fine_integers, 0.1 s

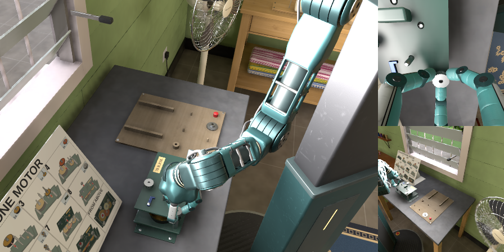R -10 378 94, 0 1 -100, -94 -34 0, 20, tips 0 -18 152, 16 9 151, -16 9 152. Base. Camera -456 617 892, 63 -34 -70, -40 -91 9
-952,37822,9447,-25637,18069,35,2005,0,-1829,15186,1568,905,15143,-1609,929,15180,0,0,0

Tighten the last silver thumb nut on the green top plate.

-927,37853,9642,-27108,15912,67,2166,0,-1988,15192,1669,956,15145,-1712,1030,15182,17,-12,-4
